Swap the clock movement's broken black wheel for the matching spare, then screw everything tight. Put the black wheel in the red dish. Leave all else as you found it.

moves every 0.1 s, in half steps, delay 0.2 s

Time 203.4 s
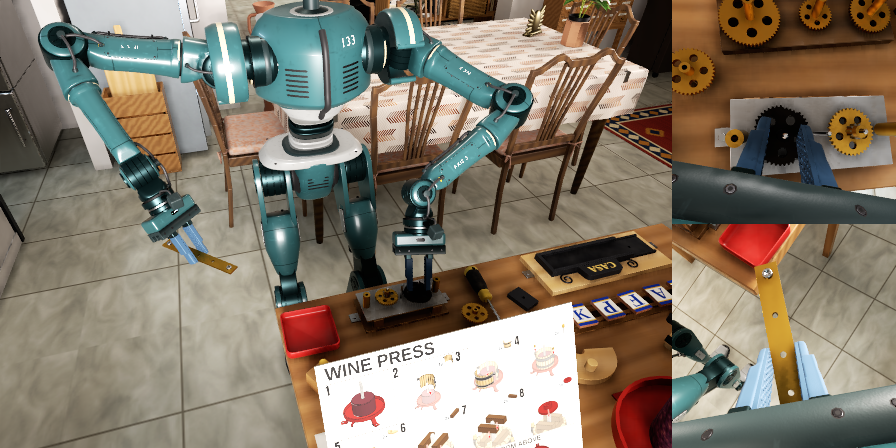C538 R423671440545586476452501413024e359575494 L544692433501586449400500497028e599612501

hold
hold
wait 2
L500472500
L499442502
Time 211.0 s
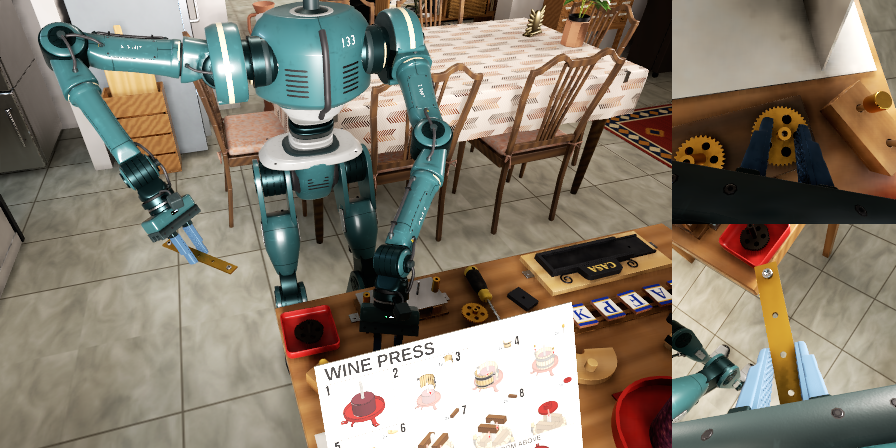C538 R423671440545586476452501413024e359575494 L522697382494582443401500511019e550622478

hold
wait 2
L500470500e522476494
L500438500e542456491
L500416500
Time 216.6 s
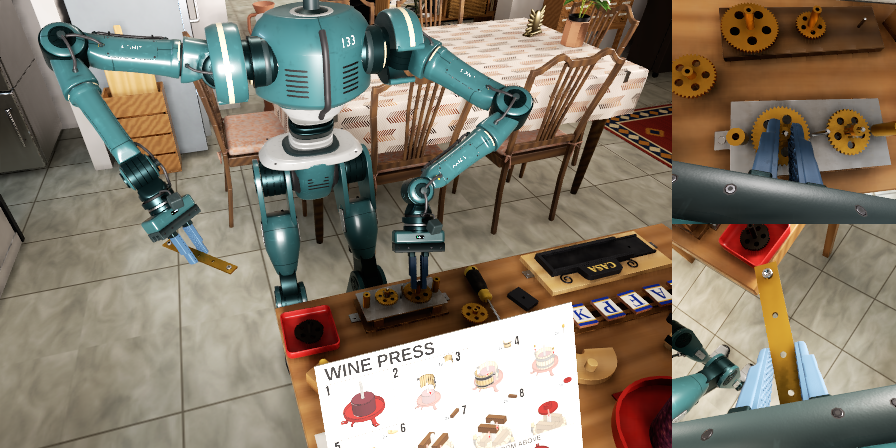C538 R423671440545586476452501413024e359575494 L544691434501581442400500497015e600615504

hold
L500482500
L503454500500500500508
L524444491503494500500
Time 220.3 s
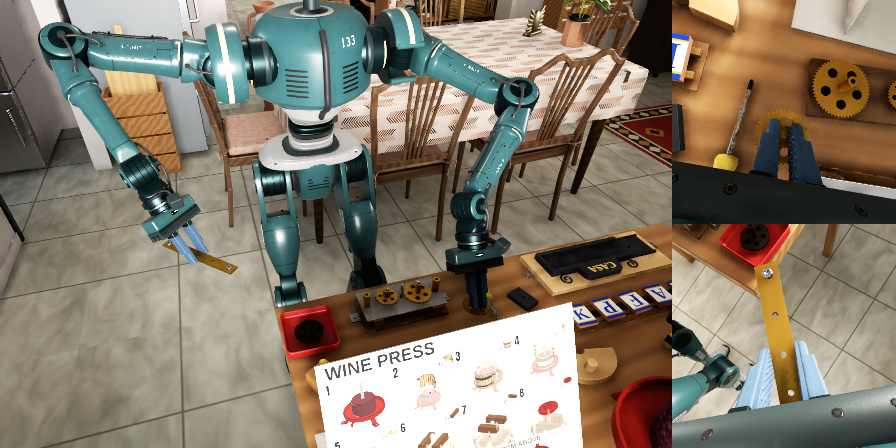C538 R423671440545586476452501413024e359575494 L576687421513586451404500474010e604608506

L456440510500510500500
L424464516501516498500
L402486522501522498500
L389500526500526500500
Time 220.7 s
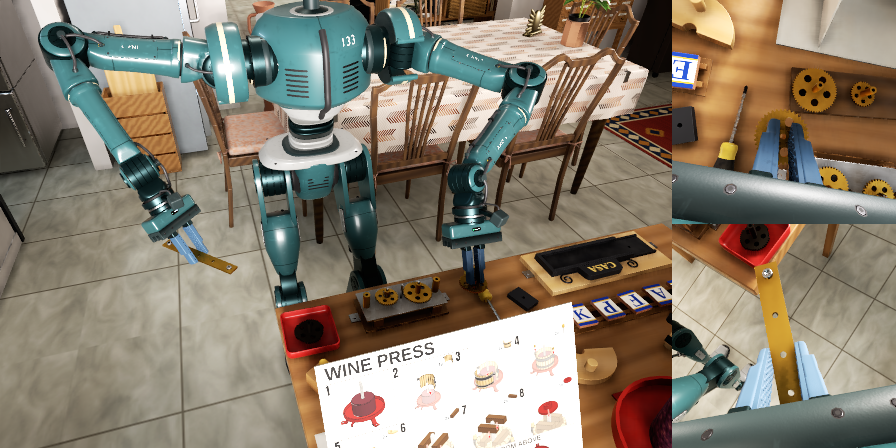C538 R423671440545586476452501413024e359575494 L569674423511586450402500478010e606602507

L389502526500526500500
L398502524500522500500
L410502521502520501500
L437508515500514503500
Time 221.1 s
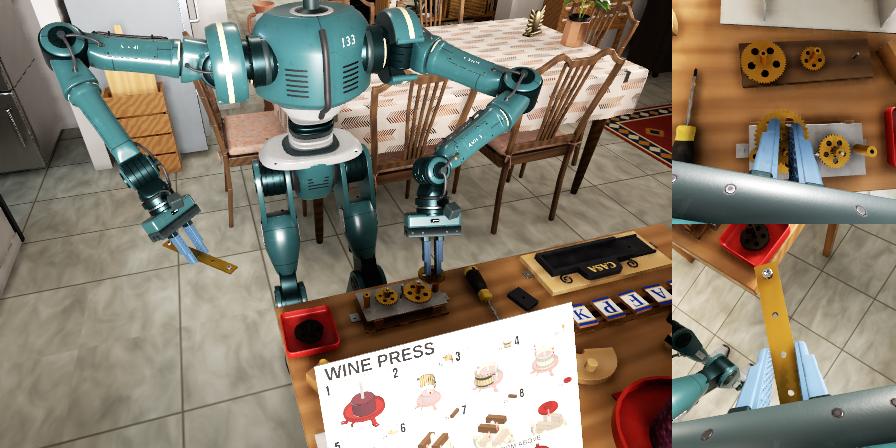C538 R423671440545586476452501413024e359575494 L547674428502586449400501496010e602603501

L464514508500508500500
L485512504500504500500
L494506501
hold
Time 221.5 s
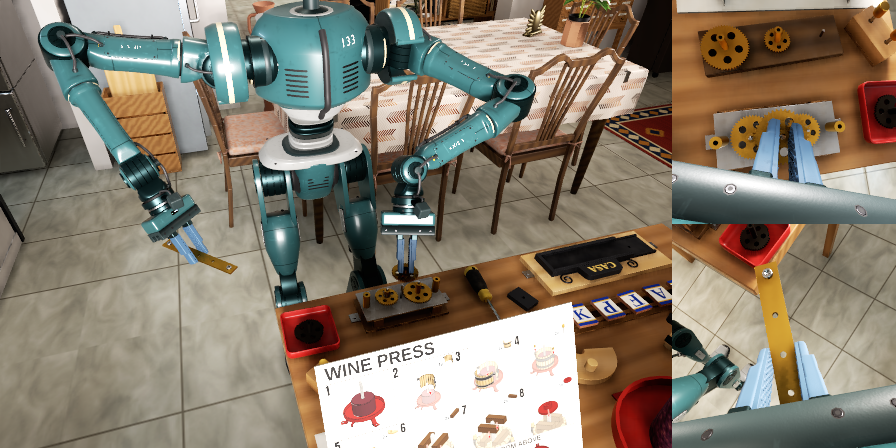C538 R423671440545586476452501413024e359575494 L535676431498586450400500505010e597605497

hold
hold
L500504500
L501508498
L500512497
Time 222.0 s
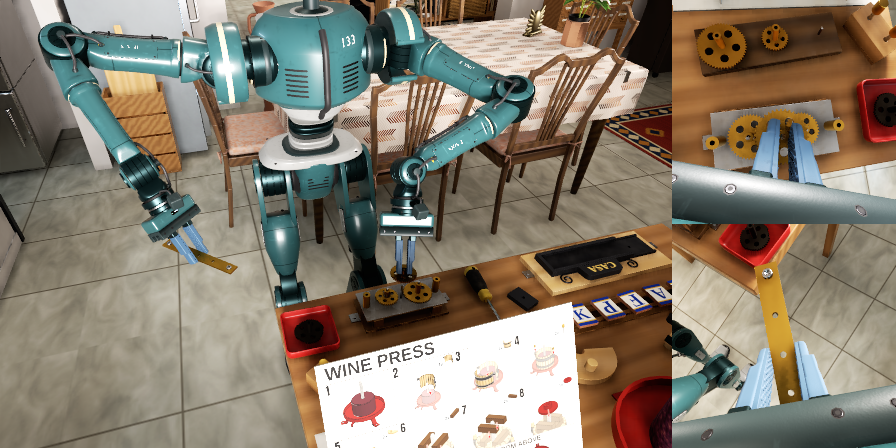C538 R423671440545586476452501413024e359575494 L535676431497586450400500505010e597606496

L500512497
L498512499
L500512500
L500512500
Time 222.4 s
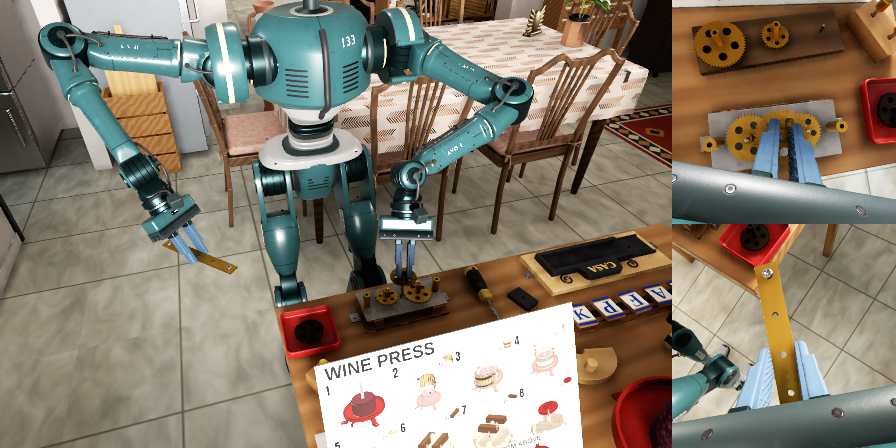C538 R423671440545586476452501413024e359575494 L535679430497586450400500505010e596607496

L500512500
L500510500e496498495
L500510500
L500510500
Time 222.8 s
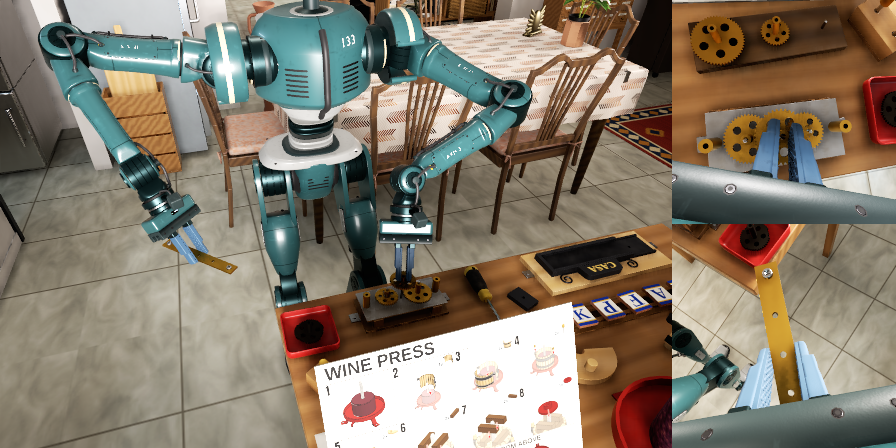C538 R423671440545586476452501413024e359575494 L535681430497586450400500505010e596608496

L500512500
L500512500
L500512500
L500512500
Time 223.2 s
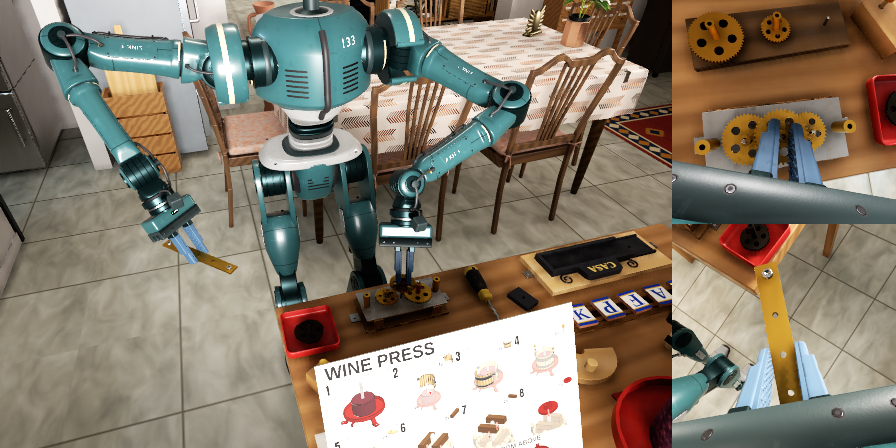C538 R423671440545586476452501413024e359575494 L535684430497586450400500505010e595608495

L500512500
L500512500
L500512500
L500512500
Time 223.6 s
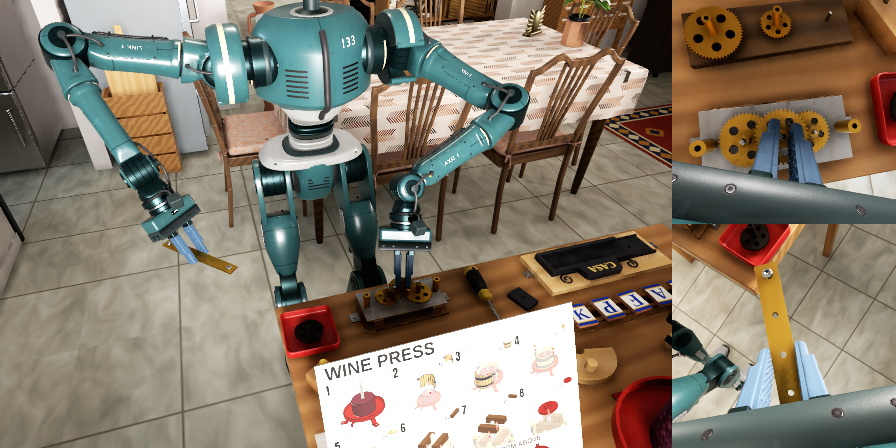C538 R423671440545586476452501413024e359575494 L535686430497586450400500505010e594610495

L500512500
L500512500
L500508500
hold
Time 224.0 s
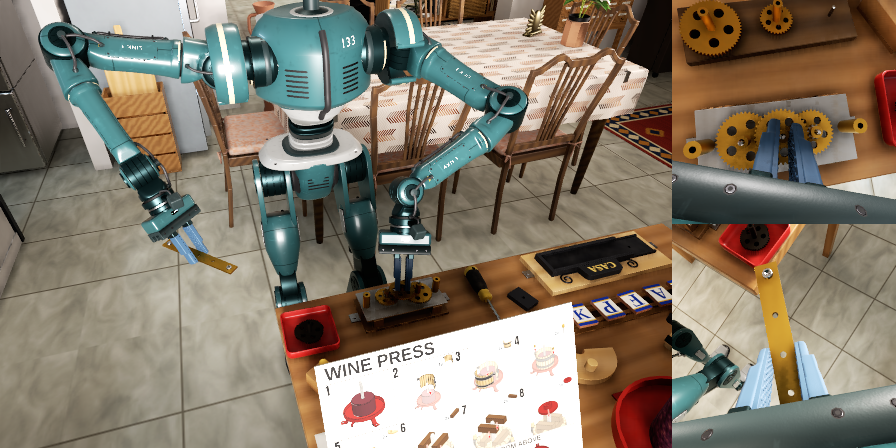C538 R423671440545586476452501413024e359575494 L535689430497586450400500505010e594611495

hold
R530498500500494500500 L500502500501500498515
R563496499500486500500 L500496500
R593496499500480500500 L502470501
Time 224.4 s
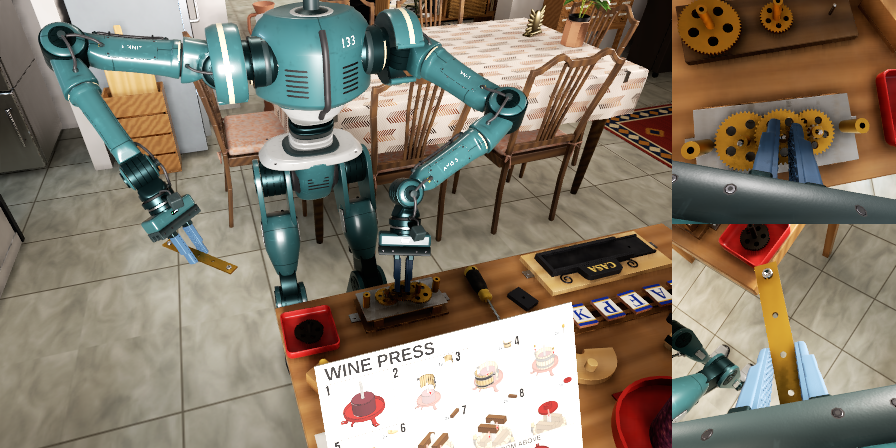C538 R423671440545586476452501412024e359575494 L535689430497586450400500505011e594612495

R604496500498478499500 L506442505497500500500
R613494498498478499500 L520438520488498499500
R614492497498478499500e554676467 L537454534477494498531
R614492497501476498500 L550472547470492498500
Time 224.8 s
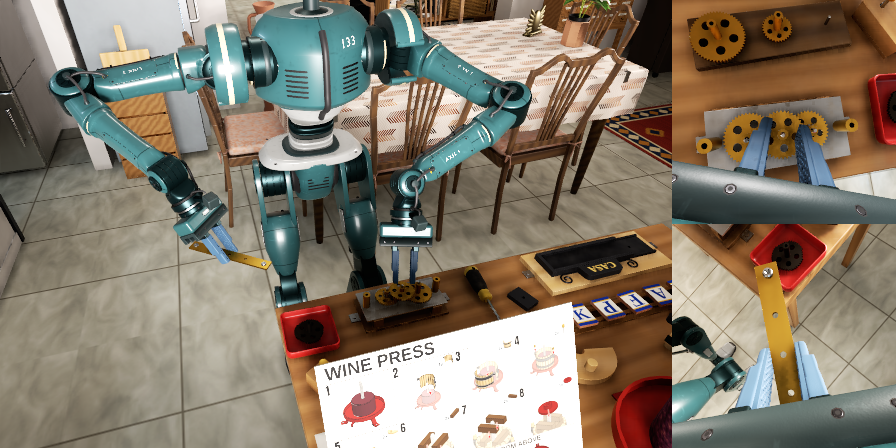C538 R446670439548586484467501405024e360608491 L536680432498585447400501505025e597607498

R616494501500474500500 L555482553465490497500
R616494501500474500500 L559488555464490498500
R614494500498476499500 L560494554464490498500
R613496498498476499500 L559502551462492497500
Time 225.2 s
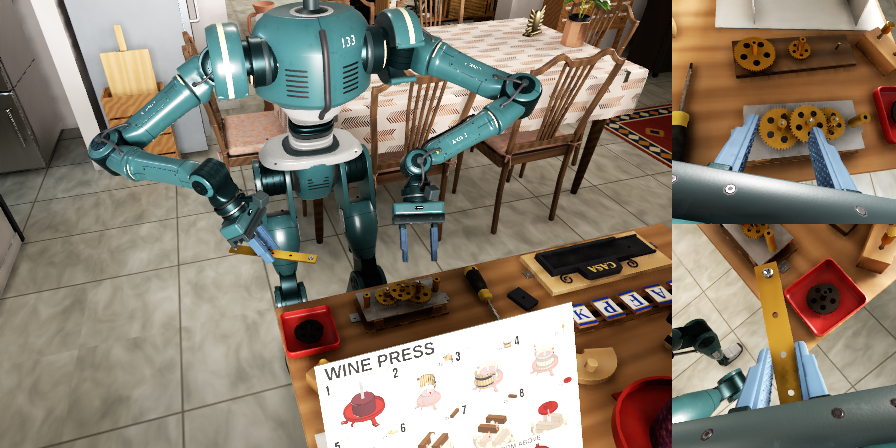C538 R467669439550586491482500402024e372629482 L546675441503572431400503499056e605609509

R613500498498474499500 L557508547462492497500
R612502496501476498500 L555514540462490497500
R612506493501478498500 L554518535462490497500
R610510492498480499500 L554526532464490496500
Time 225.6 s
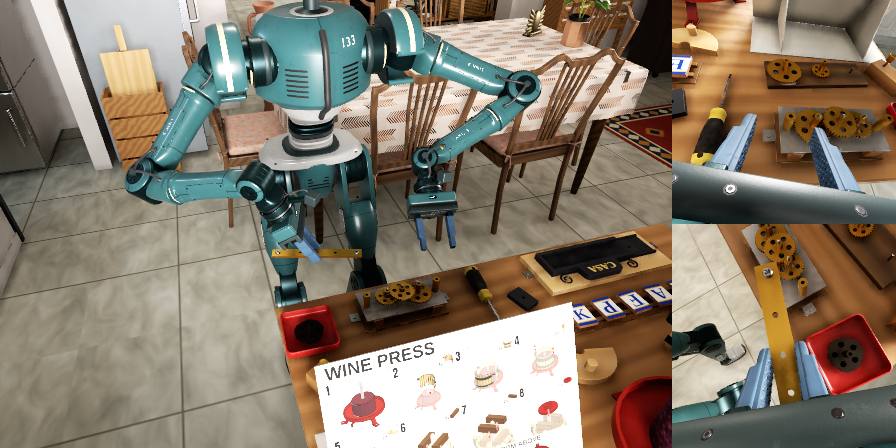C538 R493669438551586502503500400024e399641467 L560677453510549413401503490056e613616532

R607512489498482499500 L554530532464490496500
R607516487498484499500 L551532532462492497500e491530518
R603518484498482499500 L549532531462492497500e487532508
R591520487500484500500 L542530524465492497500
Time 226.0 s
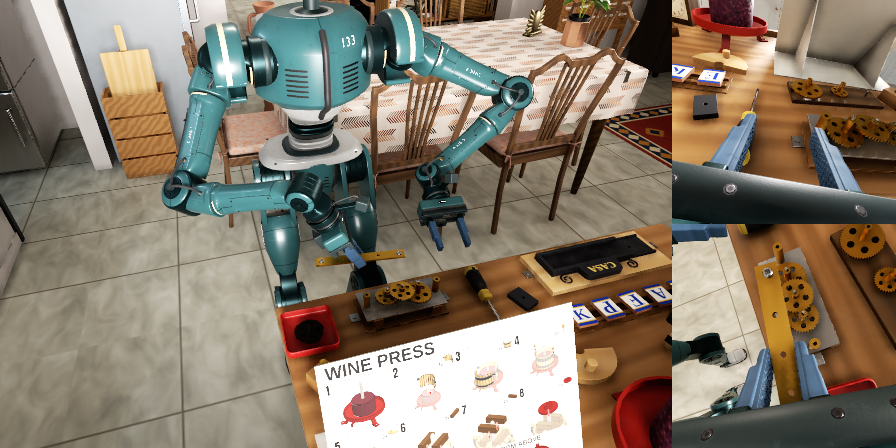C538 R516671435551586508516500401024e422642459 L571683460517524405402502483056e612622539

R575522488500486500500 L533532519472494497500
R552528491500492497500 L523544509484496498500
R529534494500496497500 L516554502
R512538497 L510550497
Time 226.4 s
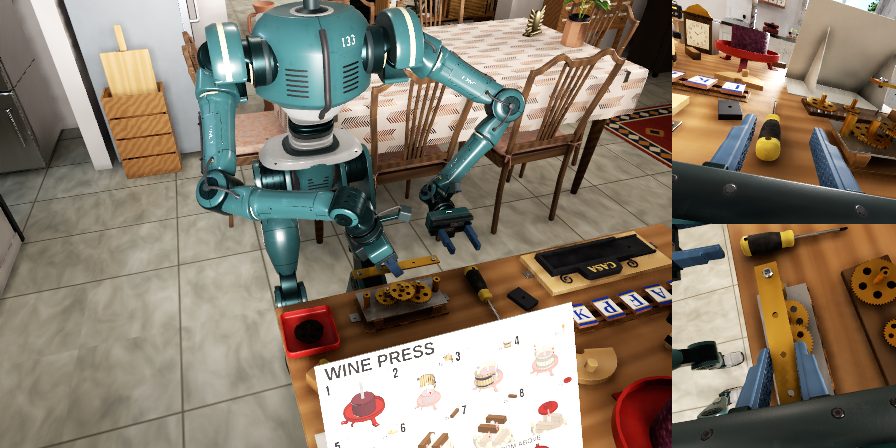C538 R532676433549586513526500404024e436640457 L578689464521506402402500479056e609627539

R503534500e509514512 L504540495
R500522500 L501522496
hold
L502500501
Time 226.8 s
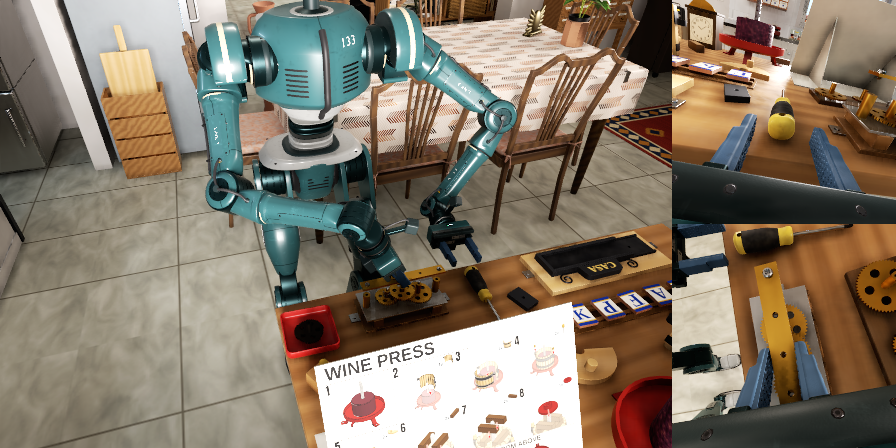C538 R534683433550586514527500404024e441642459 L580699463522504402402500478056e605635537

hold
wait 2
R500508500
R501516498
R500518500
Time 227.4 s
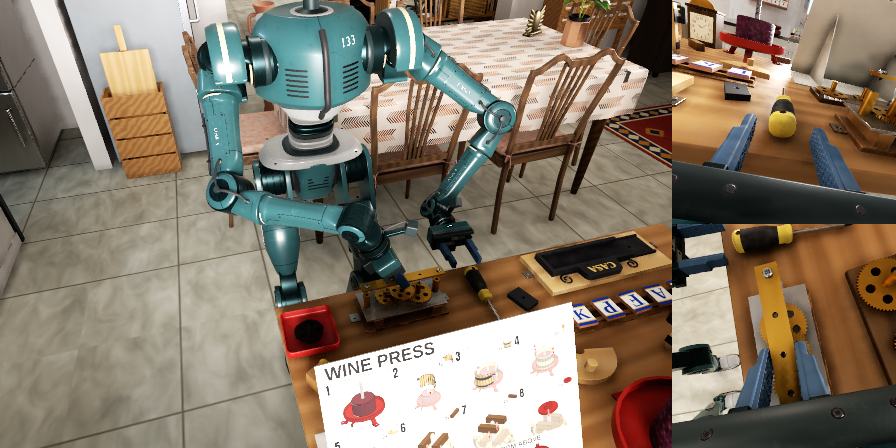C538 R534684432550586514527499404024e441642459 L580699463522505403402500478056e605634537

R500512500
R500510500
R500508500
R500510500
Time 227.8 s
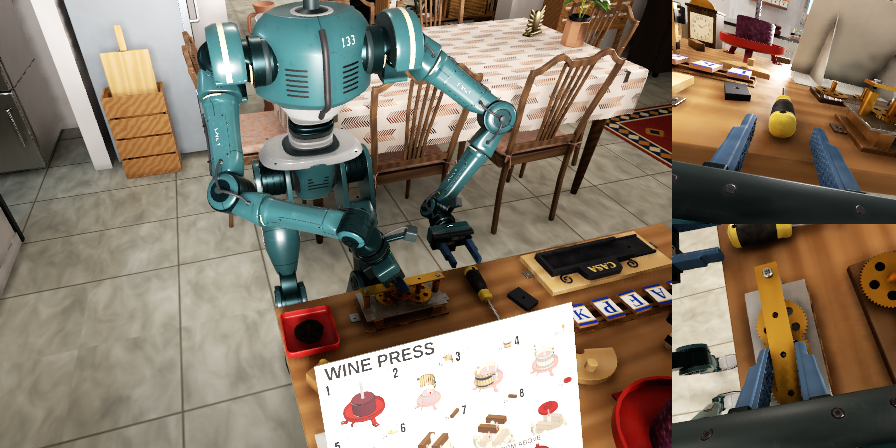C538 R534687432550586514527500404024e441643460 L580699463522505403402500478056e605634537

R500508500
hold
hold
hold
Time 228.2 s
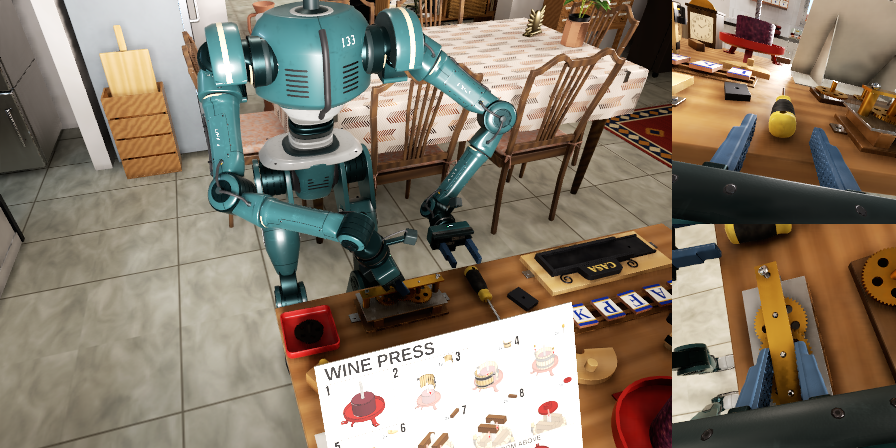C538 R534689432550586514527500404024e441643460 L580699463522505403402500478056e605634537

R500498500501500498500
R500496500
R500496500501500498500
R500496500500500497500
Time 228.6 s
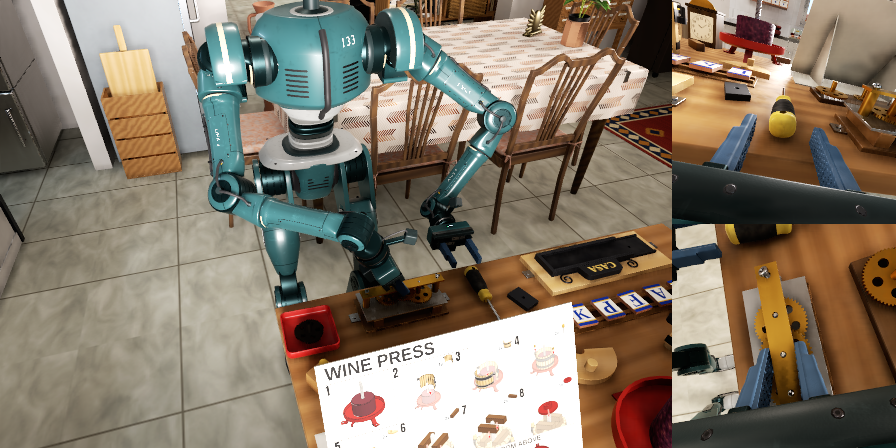C538 R534689432550585514527500404024e441643460 L580699463522505403402500478056e605634537

R500496500500500497500
hold
R500498500501500498500
hold
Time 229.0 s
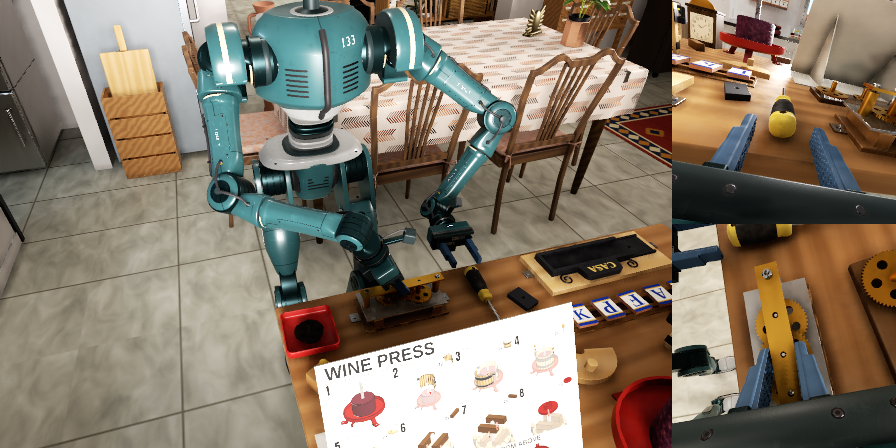C538 R534688432551585514527500404024e441644460 L580699463522505403402500478056e605634537

hold
R500498500500500500500 L503510482500500500490
R500500500499500502500 L508518466500502500500
R501502498 L509516457
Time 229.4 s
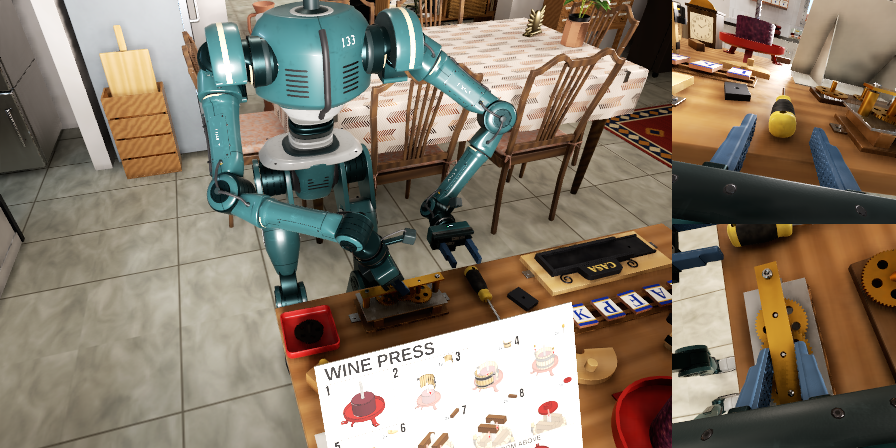C538 R534688432551585514527500404024e441644460 L580699463522505403402500478056e605634537

R500506500500500503520 L509510457
L509504457e492502474
R500502500499500502500 L508502459e493500472
L506502465
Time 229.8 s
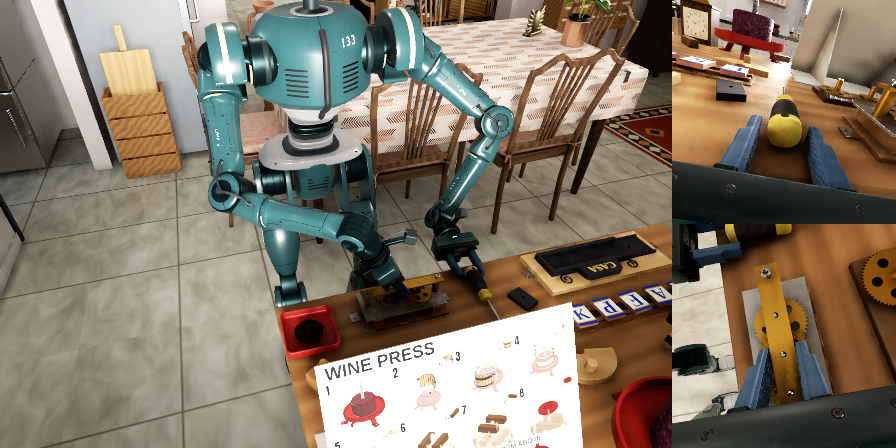C538 R535689432550586514527500404030e441643460 L582702454521505402402500479046e603636533

R500496500 L505502474500500500460
R499470502 L503500485500500500460
R496444499 L502500494500500500460
R488432496 L500498500500500500465
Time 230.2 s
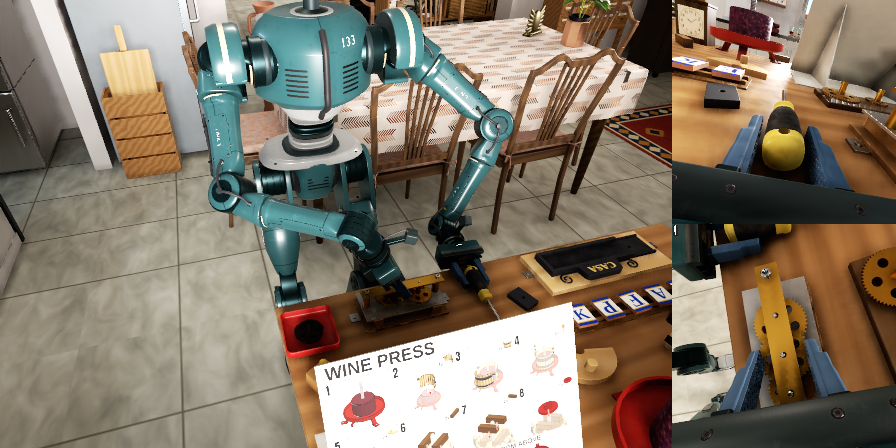C538 R535688432549586514527500404044e441643460 L583703448521505402402500479039e601637528

R480434493
R478448493
R478466493 L500500500
R488484496
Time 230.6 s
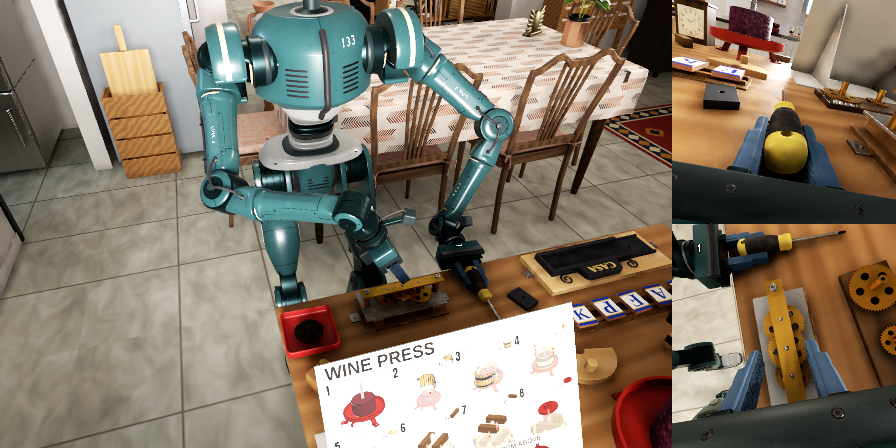C538 R532674431550586513527499404044e438640457 L583703447521505402402500479033e601637528

hold
R500500500
hold
R494500501500502500540 L500494500
R471496506500506500540e472514507 L499466502
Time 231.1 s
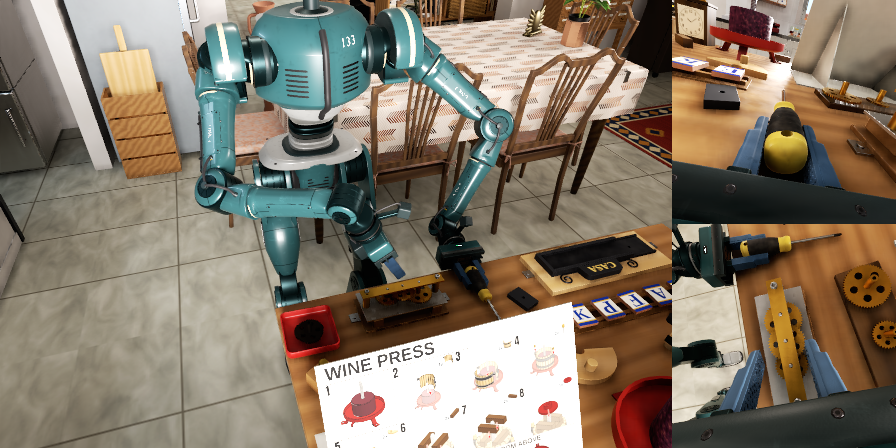C538 R529671431550586514527500404044e436638455 L583703447521505402402500479033e601637528

R443492513500510500540 L493434502502500501500
R418488517500516500540 L477416498509500504500
R404486519501520498540 L458410489520502507500
R396488520503520500539 L443410480526504509500e529440501
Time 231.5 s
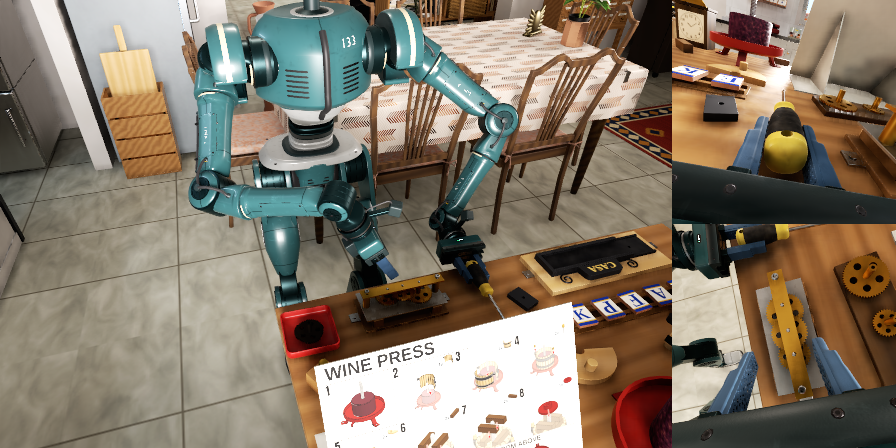C538 R524670432550586511523499403062e430640457 L583696448521506402402500479033e605632530

R394488519502520501500 L435414477530506510500
R392490515502520501500 L431418476532506511500
R395492512502520501500 L432420477530504510500
R395492507500522500500 L428422477532504511500
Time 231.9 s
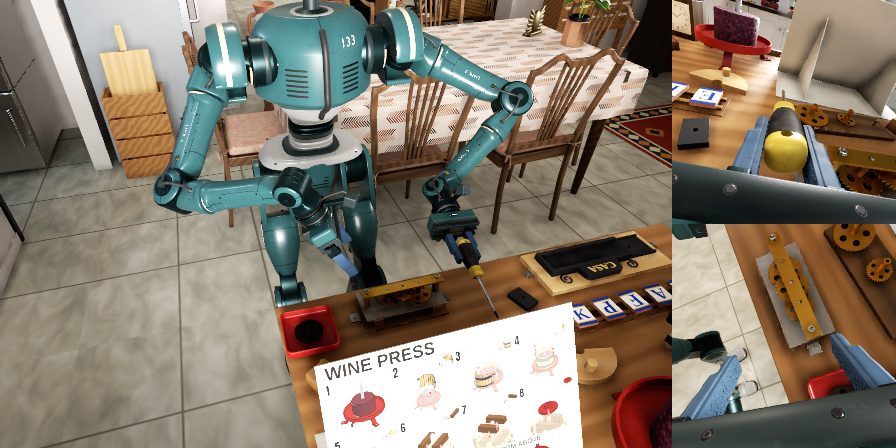C538 R502667436551586504509500400098e408642462 L572678444519524405402498480033e611620531

R392494505500524500500e400472555 L426426476532506511500
R390496504502524501500 L428432477535506510500
R392496502502524501500 L429440478536504509500e478450422
R393496501500524500500 L437454481538504506500e472448423
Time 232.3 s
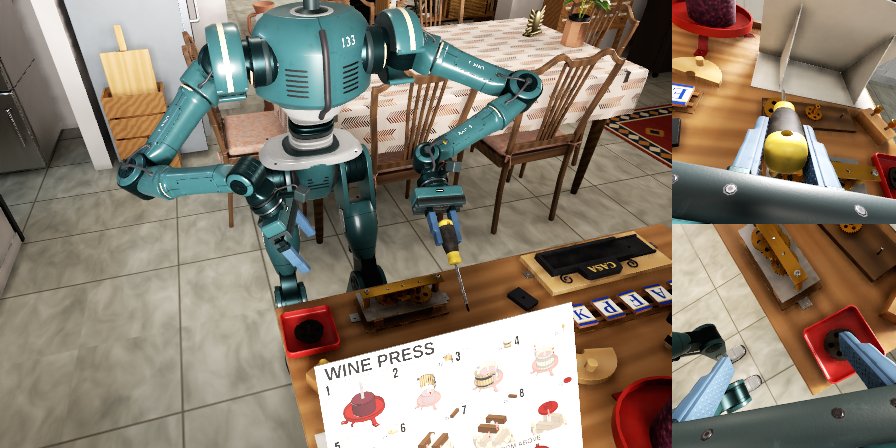C538 R477666439551586495490500400110e381635476 L555659438512549414402494483033e611610519

R391496500501524498500 L446468485538506503500e468454432
R394496502500522500500 L454476488536506502500e467460441
R397496501502522501500 L458478489536506502500e467458446
R404496502502520501500 L458480489534506500500e463464448
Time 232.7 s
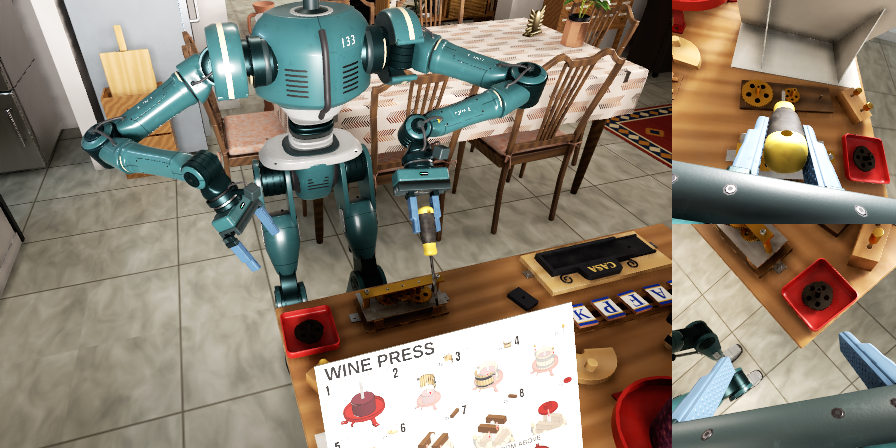C538 R457665439550586488475501403110e367622486 L544651435507568427401494485033e606602508

R413496500500518500500e490308510 L458480489532504501500
R418496500499516502500 L458482489533504502500
R422496498499516502500 L455482487536506502500
R437496498500514500500 L451480486537506500500
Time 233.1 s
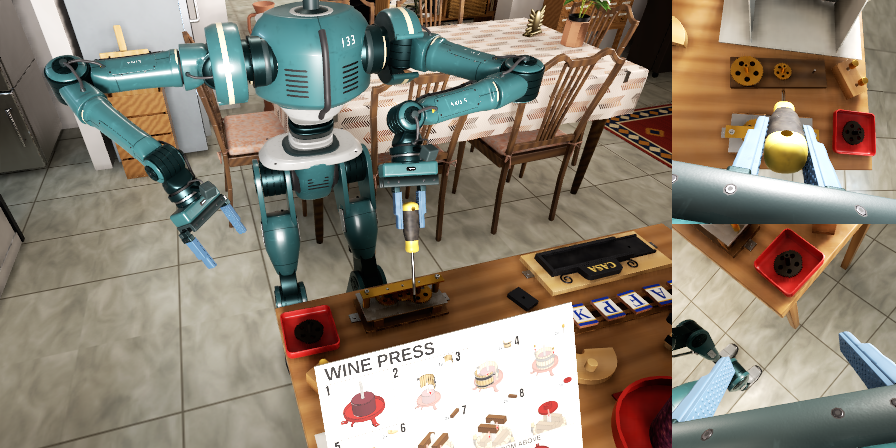C538 R438664440548586482461502408110e358586492 L535646432504584446401497487033e598594497

R456498500500510500500 L451480486537506500500
R473498500 L451480486537506500500
R487500501500502500500 L452480487536506502500
L455484490533506502500
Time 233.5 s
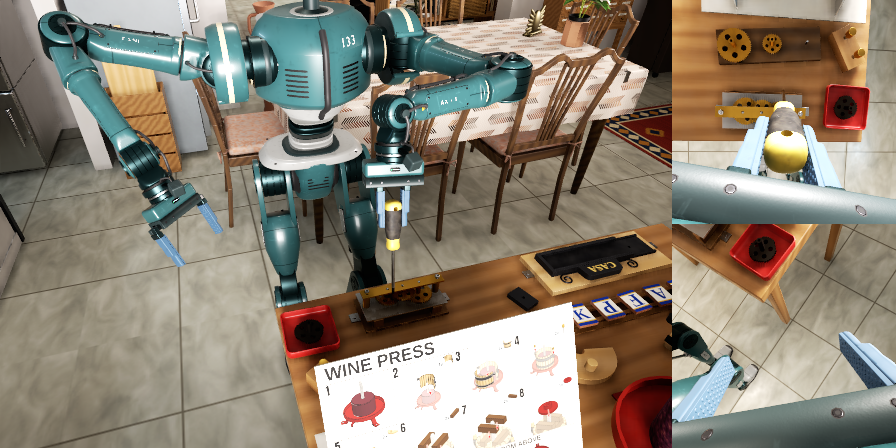C538 R425663439545586476452501412110e360569496 L525642429502596471400500491033e587590486

L464492491529506501500
L475508494519504501500
L488524496507500500500
L498530499501478498500
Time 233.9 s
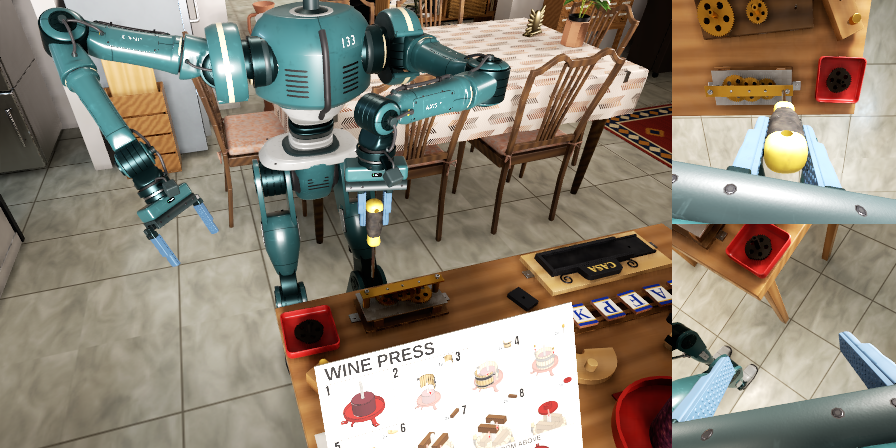C538 R423663439545586476451501413110e360569496 L516639427501600495400500496033e572589478

L501516498500436500500e498506499
L500504500500402500500e498500499
L500500500500386500500
L500500500498384499500e500500500
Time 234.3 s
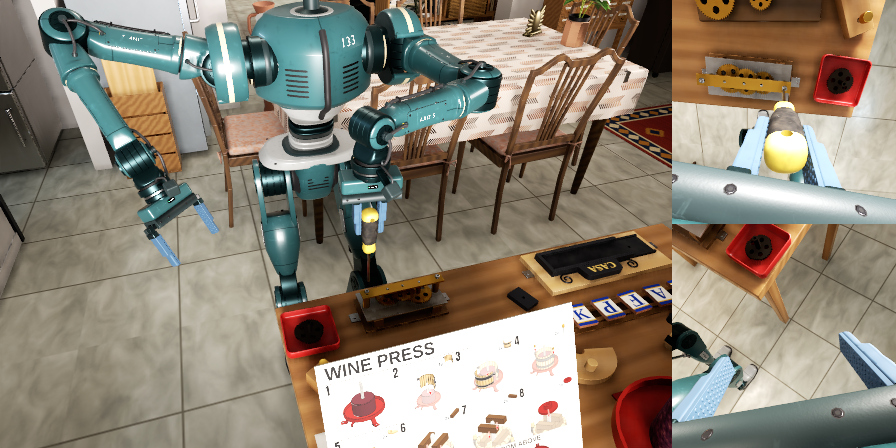C538 R423663440545586476451501413110e360569496 L514644427501600499403500476033e570591477

L500500500498386499500
L500498500500386500500e499494502
L500500500500386500500
L500498500498386499500
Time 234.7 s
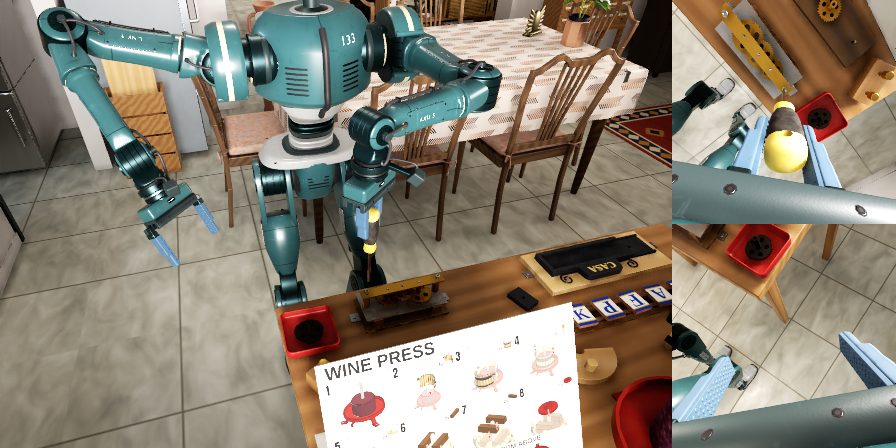C538 R423663439545586476451501413110e360568496 L514644427501600499451500413033e570591477

Re502500501 L499500502500384500500e500500500
L500500500500384500500
L501500498500384500500
L500498500498386499500e502500501
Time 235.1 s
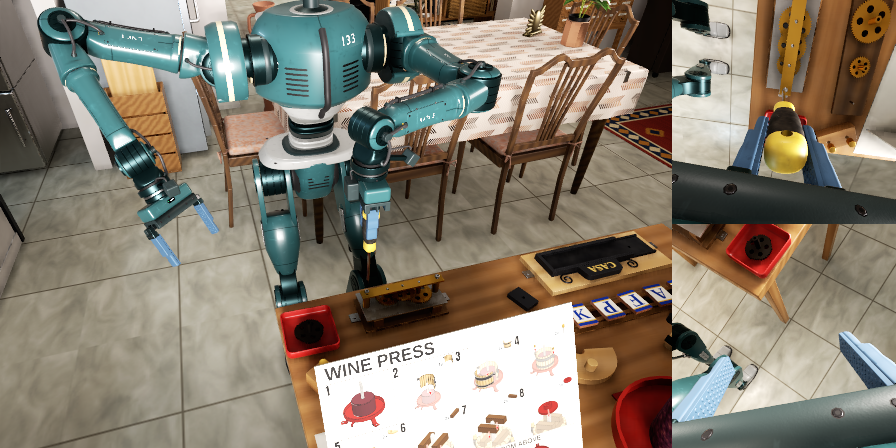C538 R423663440545586476451501413110e360568496 L514644427501600500531500405033e569591477

L499500502498386499500
L500500500500384500500e502496501
L500500500500386500500
L500498500498386499500
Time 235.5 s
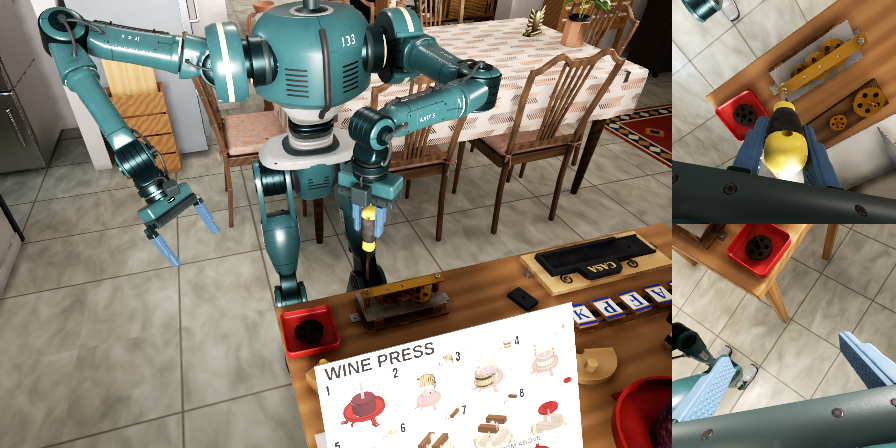C538 R423663440545586476451501413110e360568496 L514644427501600500591499459033e569591477

L499500502498386499500e502500501
L500500500499384502500
L501500498499386502500e503496502
L500500500500384500500
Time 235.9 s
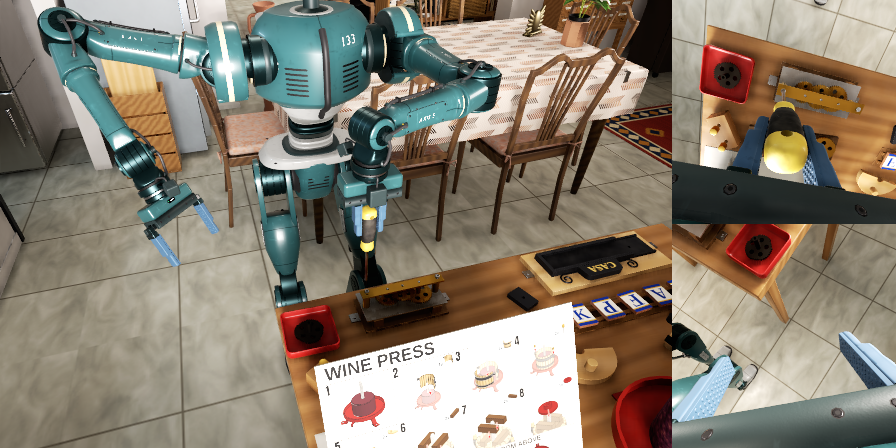C538 R423663440545586476451501413110e360568496 L514644427501600500587499549033e570591477

L500498500500386500500
L500496500498406499500
L500500500498450499500
L500500500500484500500
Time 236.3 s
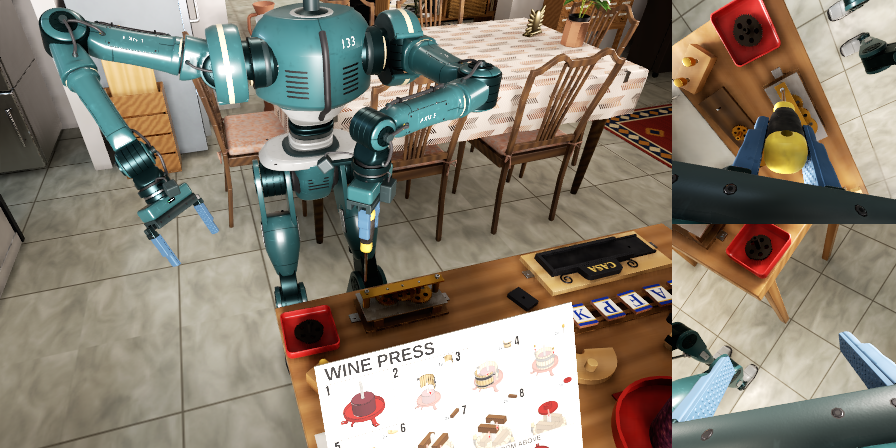C538 R423663440545586476451501413110e360569497 L514644427500600500532500595033e570591477

hold
hold
L500506497501500498500
L502510497
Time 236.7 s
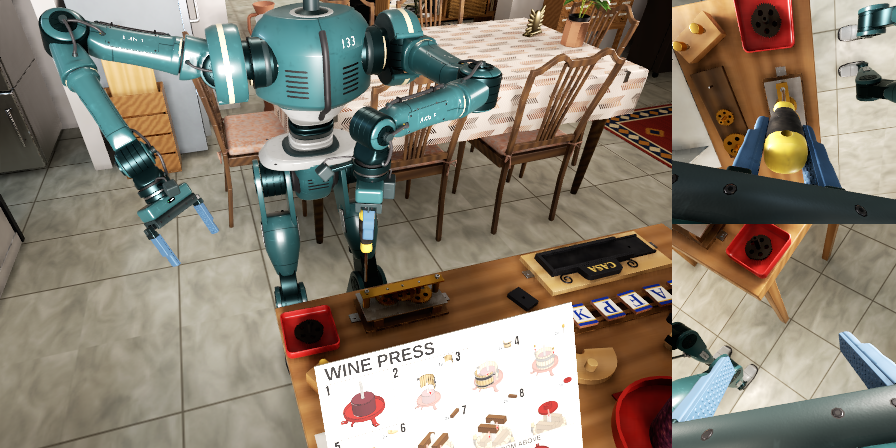C538 R423663440545586476451501413110e360569497 L514644427500600500510500599033e570591477

L504512498501500498500
L506510499
L503510500
L500510500
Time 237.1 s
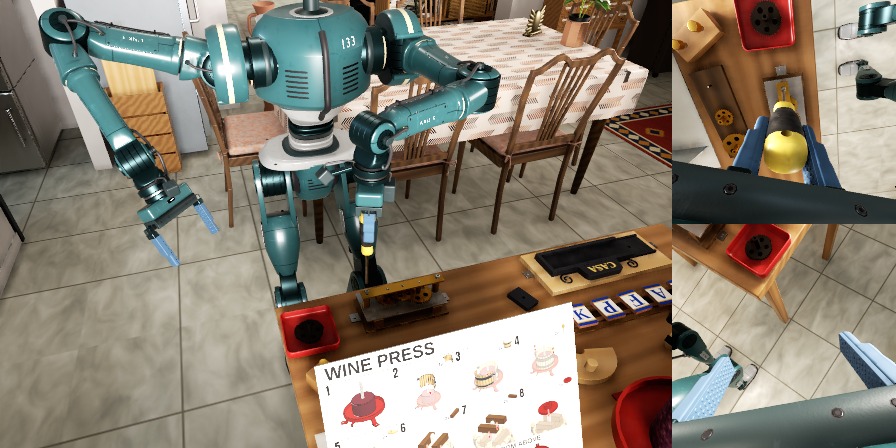C538 R423663440545586476451501413110e360569496 L515646426501600501510499599033e569592477

L500508500
L500508500
L500508500
L500508500
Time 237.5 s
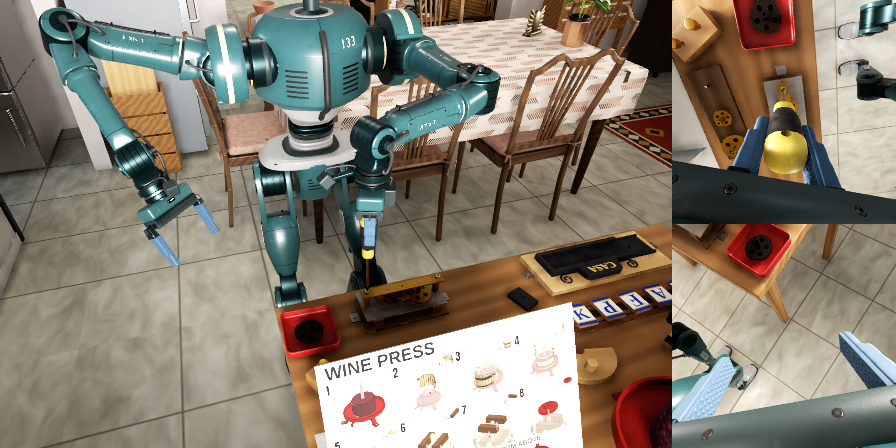C538 R423663440545586476451501413110e360569496 L515647426501600500510499599033e570593477

hold
L503510500
hold
hold
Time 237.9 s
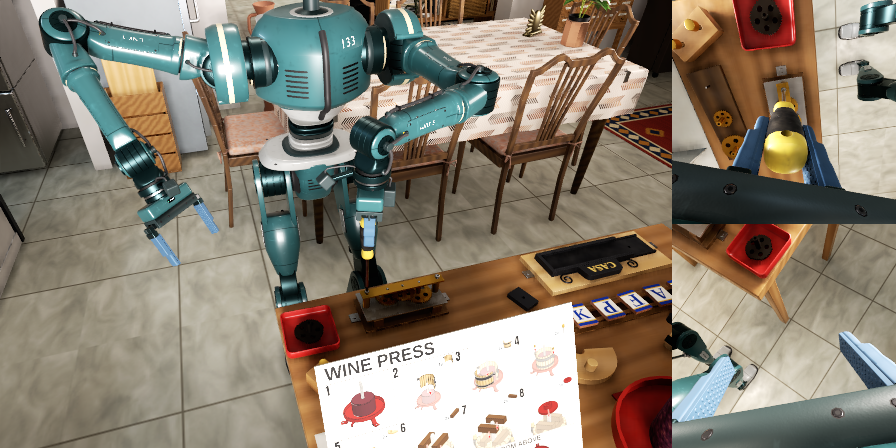C538 R423663440545586476451501413110e360569496 L515648426501600500510500599033e569593477

L501508498501516498500e498494499
L501506498501536498500
L500506497501566498500
L500506503498590499500
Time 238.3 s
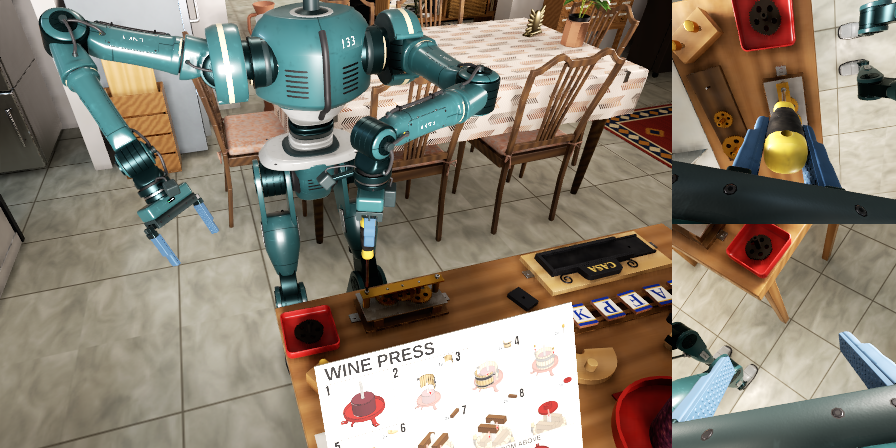C538 R423663440545586476451501413110e360569496 L515648426501600501514499599033e569592477

L500506503498604499500
L502506501500608500500e503498500
L501506496503610500500
L498506499501610498500
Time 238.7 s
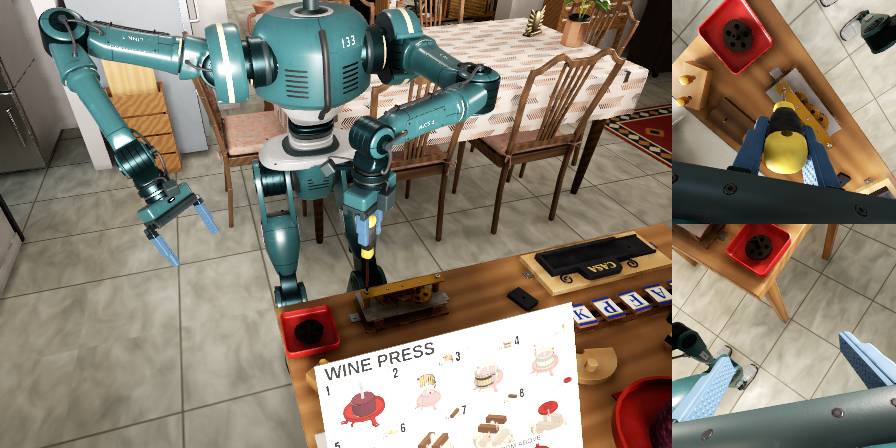C538 R423663440545586476451501413110e360569496 L515648426501600499566500575033e570593477

L500504500500608500500
L500504500500606500500e504498501
L502506501500608500500
L497506500501608498500
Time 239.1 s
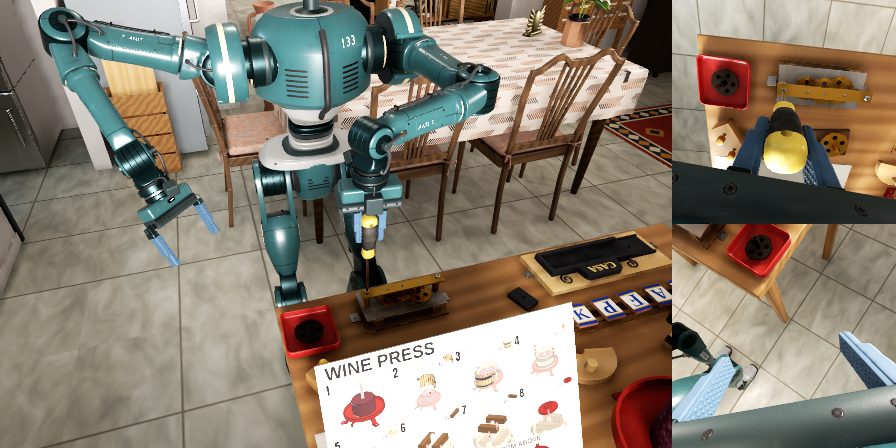C538 R423663440545586476451501413110e360568496 L514648426501600499600499506033e569593477

L497506500501608498500e500500500
L500506503500608500500
L502506501502608501500
L500506500503608500500e500502500
